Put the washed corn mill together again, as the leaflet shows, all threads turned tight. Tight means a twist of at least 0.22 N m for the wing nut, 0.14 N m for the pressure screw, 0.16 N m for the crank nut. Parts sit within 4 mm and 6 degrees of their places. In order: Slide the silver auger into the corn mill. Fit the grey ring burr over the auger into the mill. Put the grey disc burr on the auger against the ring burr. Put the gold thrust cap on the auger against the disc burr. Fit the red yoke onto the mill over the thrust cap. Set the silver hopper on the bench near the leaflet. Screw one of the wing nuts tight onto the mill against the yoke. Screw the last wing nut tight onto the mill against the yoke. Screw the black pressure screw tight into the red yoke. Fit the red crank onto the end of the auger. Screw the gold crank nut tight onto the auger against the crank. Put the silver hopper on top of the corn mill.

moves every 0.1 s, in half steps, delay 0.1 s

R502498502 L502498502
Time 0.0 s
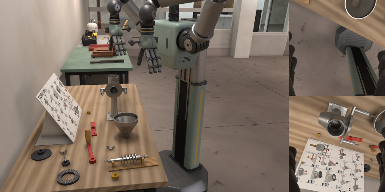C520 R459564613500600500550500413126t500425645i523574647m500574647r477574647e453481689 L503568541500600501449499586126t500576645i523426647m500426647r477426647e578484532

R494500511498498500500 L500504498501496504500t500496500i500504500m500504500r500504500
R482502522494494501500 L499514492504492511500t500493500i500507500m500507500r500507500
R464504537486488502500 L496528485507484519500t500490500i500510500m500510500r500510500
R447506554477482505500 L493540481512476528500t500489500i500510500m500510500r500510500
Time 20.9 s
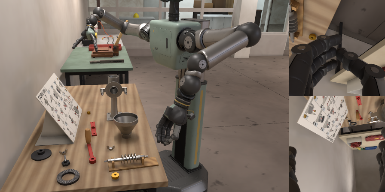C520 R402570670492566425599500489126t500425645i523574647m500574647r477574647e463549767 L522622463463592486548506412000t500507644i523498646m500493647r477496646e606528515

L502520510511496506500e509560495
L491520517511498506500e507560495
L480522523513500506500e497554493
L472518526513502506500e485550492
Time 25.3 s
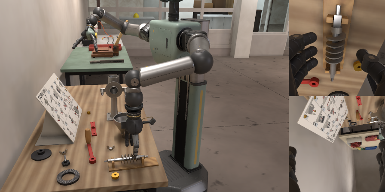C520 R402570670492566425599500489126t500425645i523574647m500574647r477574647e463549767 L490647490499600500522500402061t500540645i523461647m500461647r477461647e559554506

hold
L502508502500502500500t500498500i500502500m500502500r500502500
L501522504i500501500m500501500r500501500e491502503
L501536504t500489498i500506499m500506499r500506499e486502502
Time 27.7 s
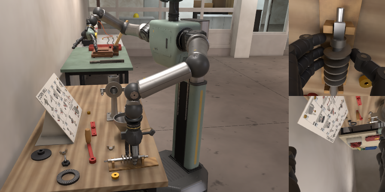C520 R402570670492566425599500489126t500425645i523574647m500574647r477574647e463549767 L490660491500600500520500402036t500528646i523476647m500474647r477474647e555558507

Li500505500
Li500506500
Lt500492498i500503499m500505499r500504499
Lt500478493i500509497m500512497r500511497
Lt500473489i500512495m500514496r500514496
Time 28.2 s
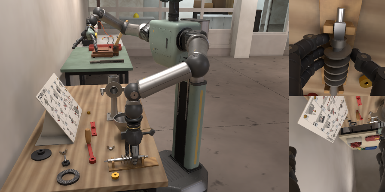C520 R402570670492566425599500489126t500425645i523574647m500574647r477574647e463549767 L490660491500600500520500402036t500528645i523480647m500474647r477474647e555558507

Lt500475490m500514496r500514496
Lt500473489i500511496m500517495r500516495
Lt500471487i500512496m500519494r500518494
Lt500468485i500514495m500521493r500520494
hold
Li500513495
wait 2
L502496502
L500494502
Lt500471487i500512496m500520494r500519494
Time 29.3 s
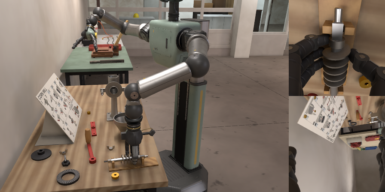C520 R402570670492566425599500489126t500425645i523574647m500574647r477574647e463549767 L490660491500600500520500402033t500525644i523483646m500474647r477475647e556558507

Lt500476490i500509497m500516495r500515495
Lt500478491i500508497
hold
Lt500488496i500504499m500508498r500508498
Lt500499500i500501500m500500501r500500501
Lt500501500i500499500m500499500r500499500
hold
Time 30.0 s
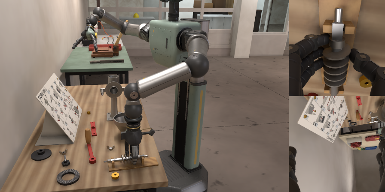C520 R402570670492566425599500489126t500425645i523574647m500574647r477574647e463549767 L489660491500600500520500402036t500526645i523482646m500473647r477474647e555558507

Li500499499m500499499r500499499
Lt500500499i500499500
Lt500504500i500494500m500495500r500495500
Lt500509500i500485500m500492500r500492500
Lt500511500i500480500r500492500
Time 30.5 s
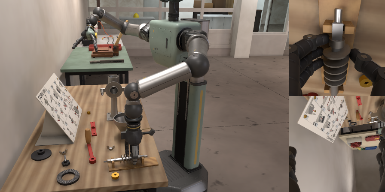C520 R402570670492566425599500489126t500425645i523574647m500574647r477574647e463549767 L489660491500600500520500402040t500528645i523480646m500471647r477472647e555558507

Lt500507500i500486500m500496500r500495500
Lt500503500i500495500r500498500
Li500501500
hold
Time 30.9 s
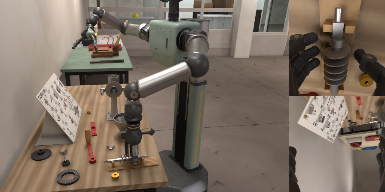C520 R402570670492566425599500489126t500425645i523574647m500574647r477574647e463549767 L489660491500600500520500402054t500537645i523464646m500465647r477465647e555558507

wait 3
L504500501
hold
L502500500
hold
hold
L502492500
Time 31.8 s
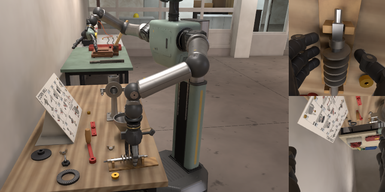C520 R402570670492566425599500489126t500425645i523574647m500574647r477574647e463549767 L489660491500600500520500402054t500537645i523465646m500465647r477465647e555558507

L502484500t500502500i500498500m500498500r500498500
L502472500t500504500i500496500m500496500r500496500
L502462502
L502456502
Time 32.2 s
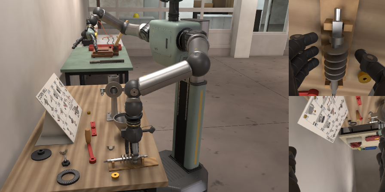C520 R402570670492566425599500489126t500425645i523574647m500574647r477574647e463549767 L489656491500600500520500402058t500539645i523463646m500463647r477463647e556557506

L504454501
L502460500e498480498
L502472500e498478500
hold
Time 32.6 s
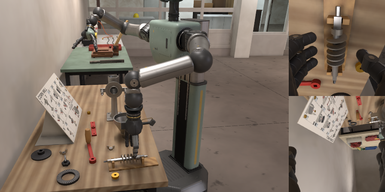C520 R402570670492566425599500489126t500425645i523574647m500574647r477574647e463549767 L489647491500600500520500402061t500540645i523461646m500461647r477461647e558553506

hold
hold
L502498500
L502496502
L501482504500498500500e496488499
